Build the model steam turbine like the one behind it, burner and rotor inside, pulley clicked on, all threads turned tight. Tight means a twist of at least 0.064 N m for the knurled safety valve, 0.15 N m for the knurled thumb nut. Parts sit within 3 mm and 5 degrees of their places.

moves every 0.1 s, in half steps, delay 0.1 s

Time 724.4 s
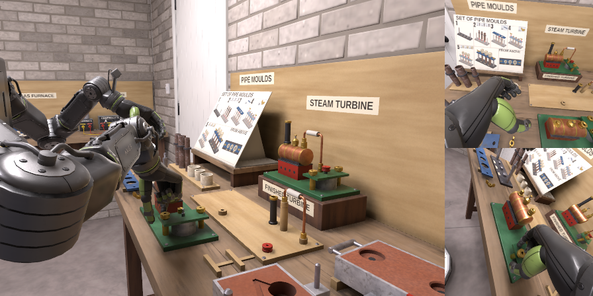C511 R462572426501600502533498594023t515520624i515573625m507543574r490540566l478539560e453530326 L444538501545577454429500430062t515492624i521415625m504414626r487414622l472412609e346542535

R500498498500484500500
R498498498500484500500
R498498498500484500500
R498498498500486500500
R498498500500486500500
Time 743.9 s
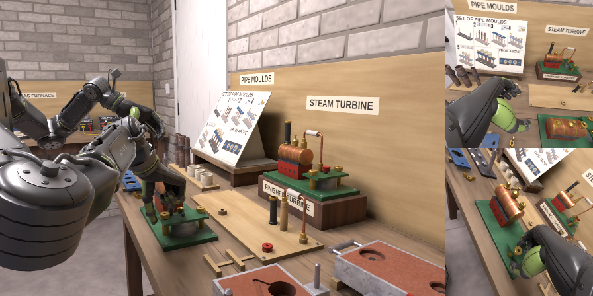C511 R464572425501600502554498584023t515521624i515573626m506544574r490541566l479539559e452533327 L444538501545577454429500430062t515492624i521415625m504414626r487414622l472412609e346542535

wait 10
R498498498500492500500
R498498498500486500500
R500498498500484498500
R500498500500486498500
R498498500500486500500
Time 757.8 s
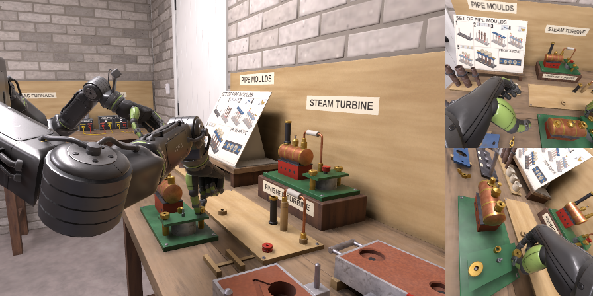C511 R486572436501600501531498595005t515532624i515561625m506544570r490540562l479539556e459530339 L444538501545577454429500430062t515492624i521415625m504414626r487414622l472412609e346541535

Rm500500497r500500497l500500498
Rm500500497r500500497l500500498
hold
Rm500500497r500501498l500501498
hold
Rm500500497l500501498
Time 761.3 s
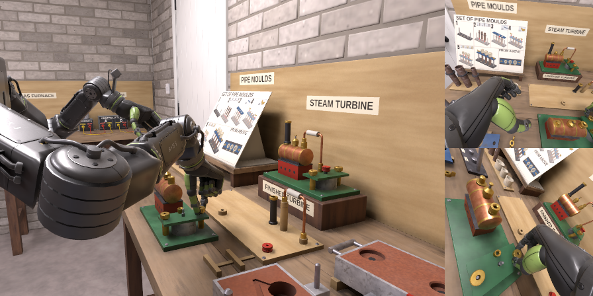C511 R485572436501600501545499589006t513532624i516560625m506545562r490542556l478542551e459531339 L444538501545577454429500430062t515492624i521415625m504414626r487414622l472412609e346541535

R498498498500508500500t510549469i511453467
R500498498500508500500t512552463i513450460
R500498498500508500500t513553461i513448457
R502496500500508500500t513550465i513449460
R502496500500508500500t514551462i514446456
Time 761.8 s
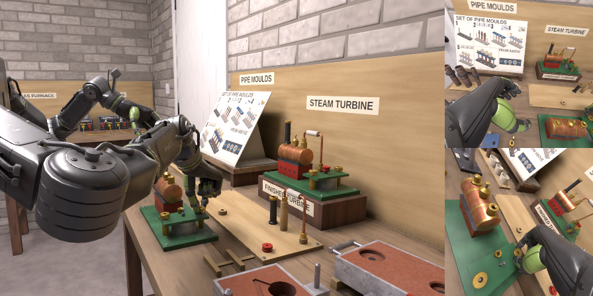C511 R485572436501600501552499586003t512536623i516563624m506545562r490543556l478542551e459532339 L444537501545577454429500430062t515492624i521415625m504414626r487414622l472412609e346542535

R504496502500508500500t514550463
R504496502500508498500i514445457
R502494502500508498500
R502494500500508500500
R502494500500506500500
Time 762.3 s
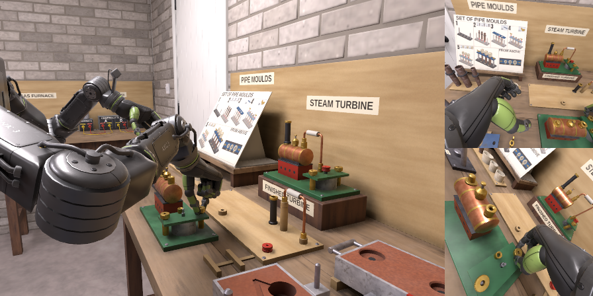C511 R485572436501600501557499582003t511536622i516563624m506545562r490543556l478542551e458533340 L444538501545577454429500430062t515492624i521415625m504414626r487414622l472412609e346542535

R502494502500504498500
R502494502500504498500
hold
R502494500500504500500t517549463
hold
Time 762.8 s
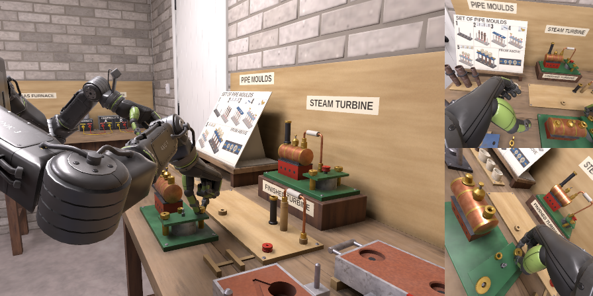C511 R485572436501600501560499580003t510536622i516564624m506545562r490543556l478542551e458533340 L444537501545577454429500430062t515492624i521415625m504414626r487414622l472412609e346542535

hold
R502494502500504498500
R498498498500500500500
hold
R500498500
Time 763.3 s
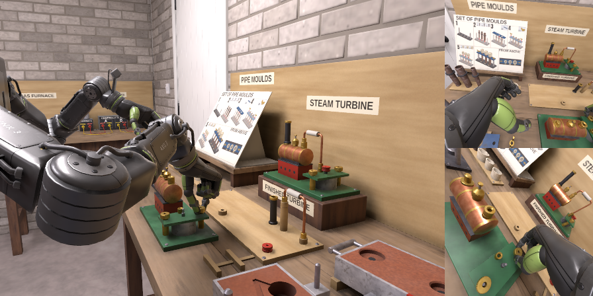C511 R485572435500600501560499580002t511538622i516565624m506545562r490543556l478542551e458533340 L444538501545577454429500430062t515492624i521415625m504414626r487414622l472412609e346542535

Rt517547464i515443457
hold
Rt513537479i509454474
Rt504512496i502485496
Rt493497500i500502500
Rt488480506i500511502
Rt488478506i499513502m500500501r500500501
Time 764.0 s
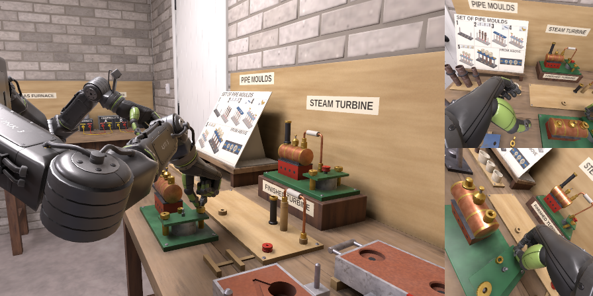C511 R484572438500600501560499580000t522551617i517561623m506545562r490543556l478542551e459533341 L444538502545577454429499430062t515492624i521415625m504414626r487414622l472412609e346541535

Rt488465506i499510501m500499505r500499502l500500503
Rt488460506i499505500m500499506r500498506l501498505
Rt488460504i499502500m500500506r500499504l501497504
Rt498488501m500500506r500499506l501498504
Rt504506501m500500505r500499505l500500503
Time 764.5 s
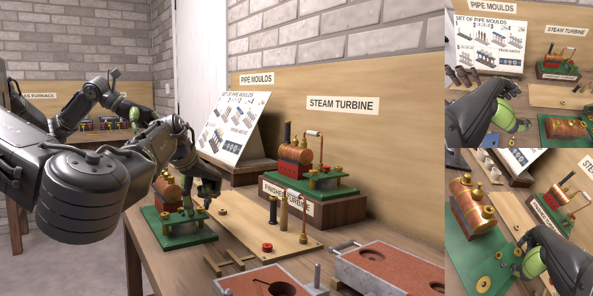C511 R485572435500600501561499579031t511512623i515573625m506544568r490541561l479540555e458533340 L445537500545577454429500430062t515492624i521415625m504414626r487414622l472412609e346542535

Rt505513501m500499504
Rt505512500m500500502l500500502
Rt503509500r500500501
Rt503506500m500500501
hold
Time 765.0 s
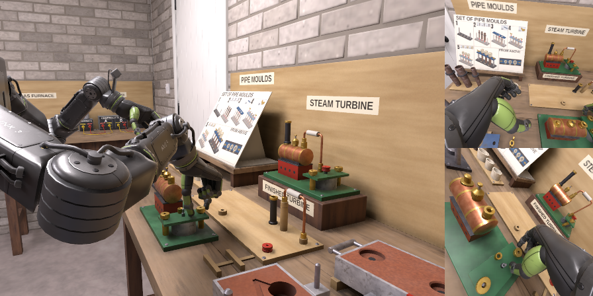C511 R485572436500600501561499579021t515522624i515573625m506544574r490540566l479539559e458533340 L444538501545577454429500430062t515492624i521415625m504414626r487414622l472412609e346541535

hold
Rt500501500
hold
Rt499500500
Rt499499500
hold
Rt499498500
Rt499498500
Rt499497500
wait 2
R498500498500494500500t499498500
R498500498500488500500t499498500
R498498498500484498500
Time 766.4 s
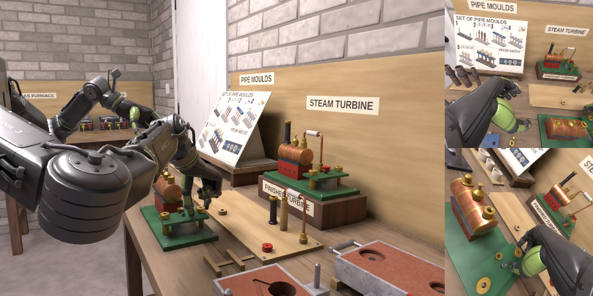C511 R485572436500600501559500580021t515522624i515573625m506543574r490540566l479539559e459533340 L444538501545577454429500430062t515492624i521415625m504414626r487414622l472412609e346541535

R498498498500484500500t499498500
R500500498502484500500
R500498498502484500500
R500498498500484500500
R500500498500486500500
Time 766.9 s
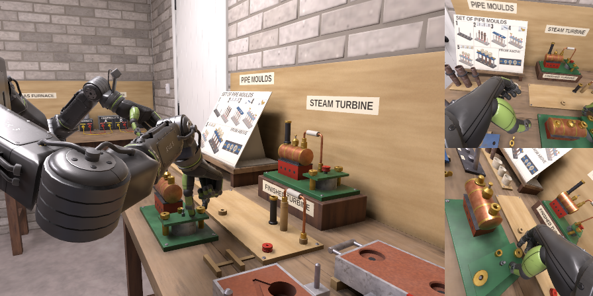C511 R485572436500600501547499588023t515520624i515573625m506543574r490540566l479539559e459532339 L444538501545577454429500430062t515492624i521415625m504414626r487414622l472412609e346541535

R498500498500486498500t499500501
R498498498500484498500
R500500498500484500500
R500500498500486500500
Rt499500500
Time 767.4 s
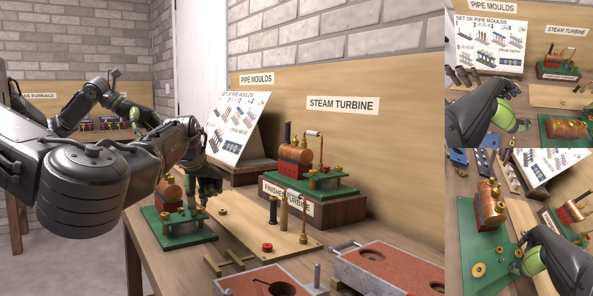C511 R485572436500600501534499594023t515520625i515573625m506543574r490540566l479539559e459531339 L444538501545577454429500430062t515492624i521415625m504414626r487414622l472412609e346541535

R498500498502496500500
hold
Rt499501499
hold
hold
R500496498
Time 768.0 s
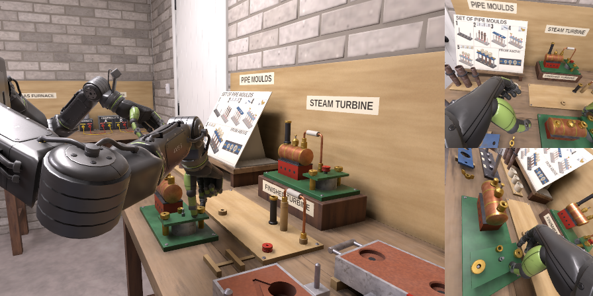C511 R485572436500600501530499596023t515520624i515573625m506543574r490540566l479539559e459531339 L444538501545577454429500430062t515492624i521415625m504414626r487414622l472412609e346542535

R500472498500502500500
R507446493502504502500
R533442476503506510500
R562454455506512519500t501500500i500501500
R579472443509516525500t501504500i501497500m500500499r500500499
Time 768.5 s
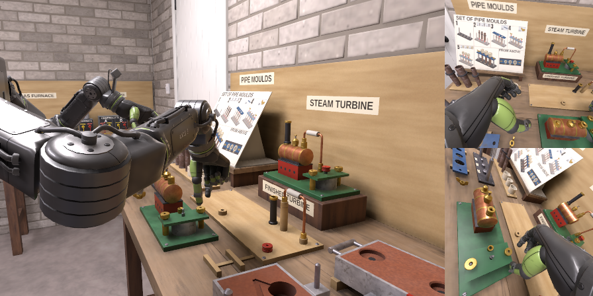C511 R490562432495600502533499594022t514521624i515573625m506543574r490540566l479539559e460527338 L444538501545577454429500430062t515492624i521415625m504414626r487414622l472412609e346541535

R584486437513518528500t501502500i500498500m500501500r499500500
R582498439515518528500t500503500i500497500m500500499
R578508441515518528500t500500501i499499500m500500501r500500501
R573516444513518526500t500503500i500498500m500499500r501500500
R568522450512516522500t500499500i500501500m500500501
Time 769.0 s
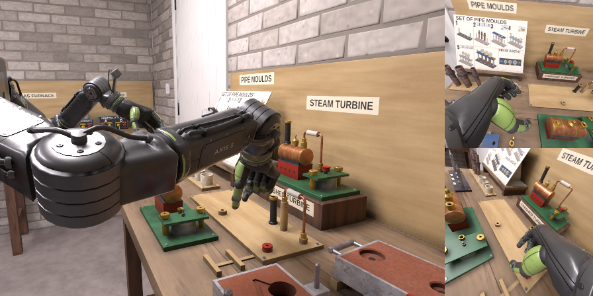C511 R512561417471594518549499587019t515523625i515571625m506543574r490540566l478539559e460526336 L445538501545577454429500430062t515492624i521415625m504414626r487414622l472412609e346541535

R556532456510514517500t500499500i500500501
R542538467509512513500
R527540479505508509500r499500500
R511538489504504504500
R502526496
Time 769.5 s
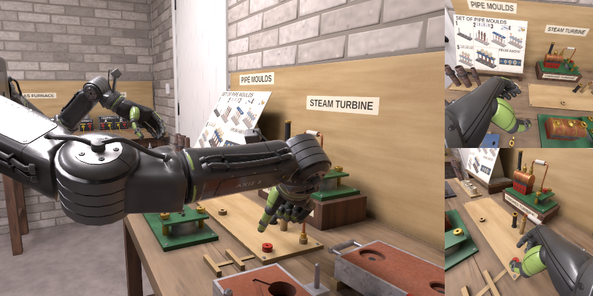C511 R524571408460587529557499582019t515523625i515571626m506543574r490540566l479539559e461529344 L445538501545577454429500430062t515492624i521415625m504414626r487414622l472412609e346541535

R498514498
R498504500
R498502500
hold
hold
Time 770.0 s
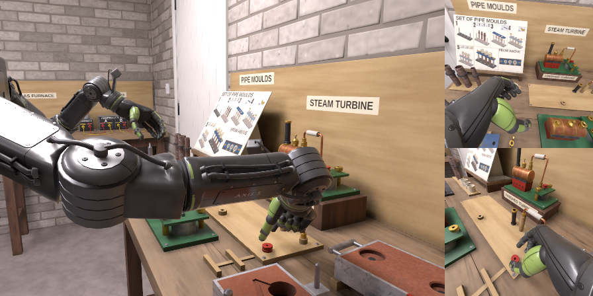C511 R524574408461587529558499582019t515523625i515571626m506543574r490540566l478539559e461530345 L445538501545577454429500430062t515492624i521415625m504414626r487414622l472412609e346541535

hold
hold
hold
R496496500
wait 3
R496508500
R494520497e498502500
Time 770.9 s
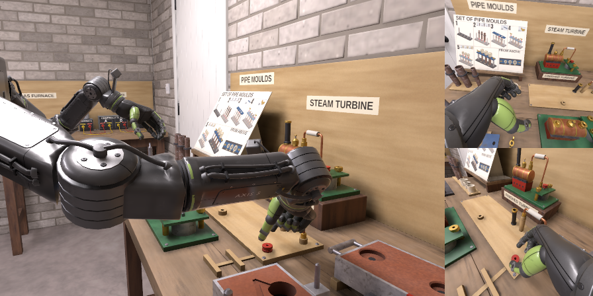C511 R524574408461587529558499581019t515523625i515571626m506543574r490540566l478539559e461530345 L445538501545577454429500430062t515492624i521415625m504414626r487414622l472412609e346541535

R494526497
R496524498
R496520500
R496514500
R498506500
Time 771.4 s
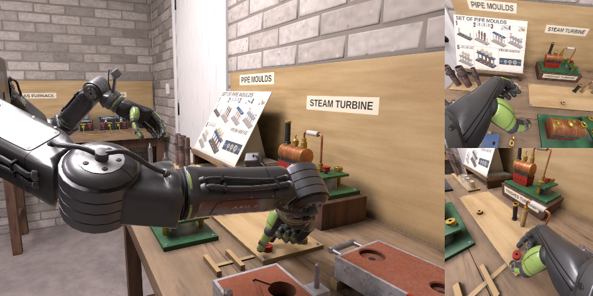C511 R523581408460587529558499582019t515523625i515571626m506543574r490540566l478539559e461532346 L445538501545577454429500430062t515492624i521415625m504414626r487414622l472412609e346542535

hold
Ri500500499
R498498500t500506500i500493500
Ri500494500
Rt500506500i500495500
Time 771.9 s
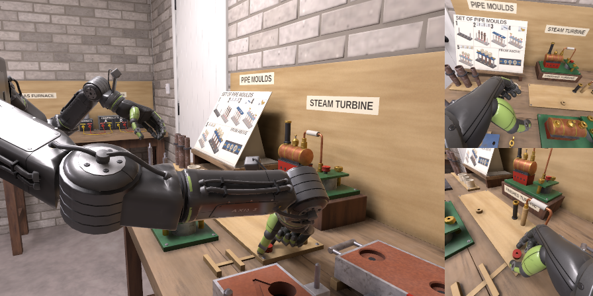C511 R523582408461587529558499581013t515527625i515566626m506543574r490540566l478539559e461533346 L445538501545577454429500430062t515492624i521415625m504414626r487414622l472412609e346541535

Rt500505500i500493500
Rt500505500i500493500
Rt499502500i500495500
Rt500504499i501495498m500500499
Rt501509497i502491496m500500497r500501498l501500498
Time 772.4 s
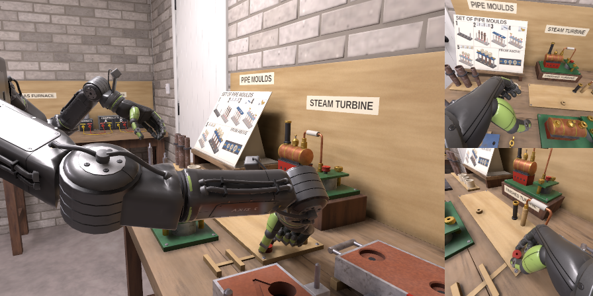C511 R523582408461587529558499581009t515529625i515562627m506543574r490540566l478539559e461533346 L444538501545577454429500430062t515492624i521415625m504414626r487414622l472412609e346541535

R496496500t501513496i502488496r500500497
R494476501i501490497m500500497l501500497
R487454505t501512497i501490497m500500497r500500497
R468442514i501492498m500500497r500500497l501500498
R445440526m500500497r500500497l500500498
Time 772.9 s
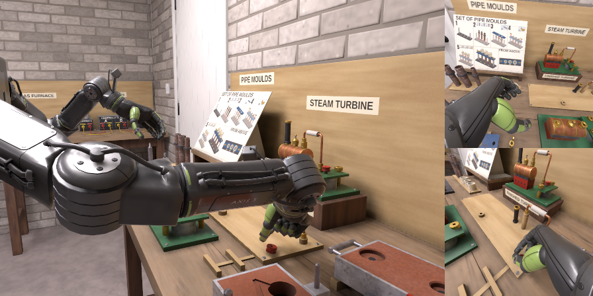C511 R521576409461587529558499581000t516540622i517552623m506544570r490540562l479539556e460531343 L445538501545577454429499430062t515492624i521415625m504414626r487414622l472412609e346542535

R426448533t499497502i499503502m500500505r500500504l500500504
R447470524t499498502i499502502
R479490510t500500502i500500502
R498498502t500503501i500497501l500500501
Rt500504500i501496499
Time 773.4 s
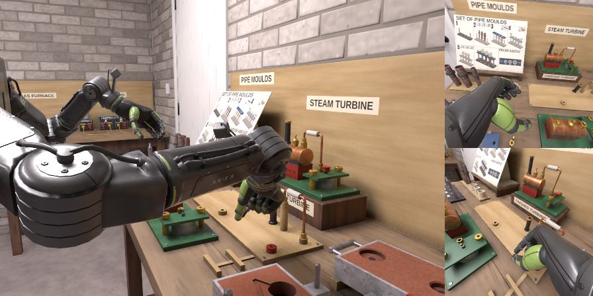C511 R510567414461587529558499581000t515538624i516554626m507544574r490540566l479539560e457530333 L444538501545577454429500430062t515492624i521415625m504414626r487414622l472412609e346542535

Ri501495499
Rt500506498i501493498m500500498r500501499l500500499
Rt500506499i500496499r500501498l500500498
Rt501507498i501495498m500500497r500500498
R513498491500506500500t500502499i500499500m500500499
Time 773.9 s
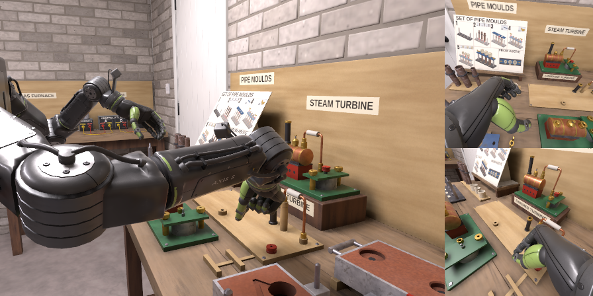C511 R510567414460587529558499582000t515540625i517551625m507544572r490541564l478539558e457530333 L444537501545577454429500430062t515492624i521415625m504414626r487414622l472412609e346542535

R532498482500514500500t500493500i499510501m500500501r500500501l501500501
R543496475500520500500t500485500i498520501m500500502r500500502
R545496473500522498500t500485499i498520500m500500502
R541498475500522498500t500489499i499513498l500500501
R537504478502520500500
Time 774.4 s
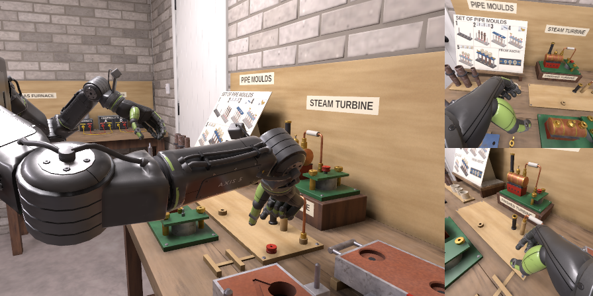C511 R520567409466587535570498572015t515526624i515568626m507544574r490540565l479539559e457530334 L445538501545577454429500430062t515492624i521415625m504414626r487414622l472412609e346542535

R526516485500516500500
R513526491500510498500
R504524496500506498500
R500514498
R498506500
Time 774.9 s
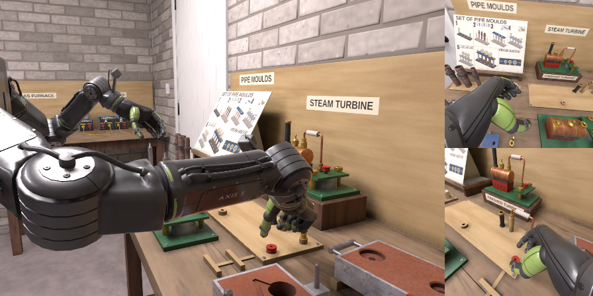C511 R526573406470587539577498564020t515523624i515571625m507544574r490540566l479539560e456532334 L445538501545577454429500430062t515492624i521415625m504414626r487414622l472412609e346542535

hold
hold
R496510500
R496524500
R496530500
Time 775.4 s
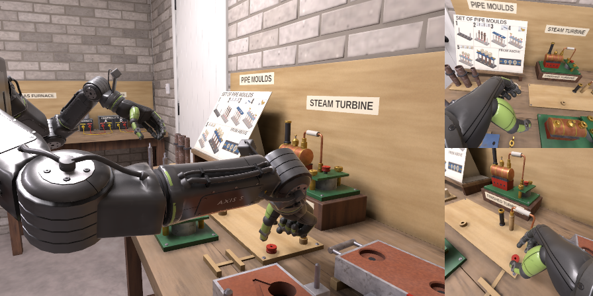C511 R525575406470587539577498564020t515523624i515571625m507544574r490540566l479539560e456532334 L444538501545577454429500430062t515492624i521415625m504414626r487414622l472412609e346541535

R496528500
R496522500
R498516500500500500500
hold
hold
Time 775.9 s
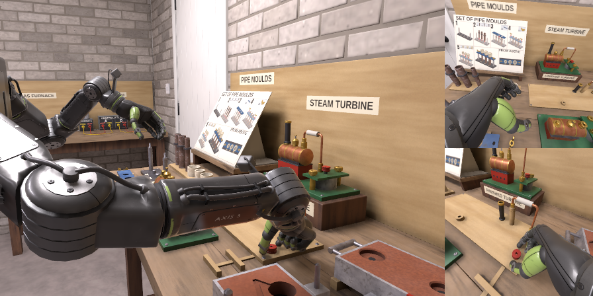C511 R525582406470587539577498564020t515523624i515571625m507544574r490540566l479539560e456535336 L445538501545577454429500430062t515492624i521415625m504414626r487414622l472412609e346542535

hold
R498498500
R500498500t500504500i500496500
hold
Rt500504500i500496500
Rt500504500i500496500
Ri500496500
